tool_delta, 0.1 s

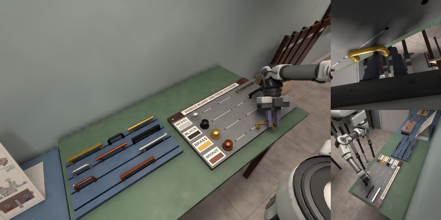R 422 575 441, -1 73 -69, 100 0 -1, 22. Base. Camera 613, -6 71 70, 100 8 0

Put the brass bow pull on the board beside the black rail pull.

R501500501 B500500500
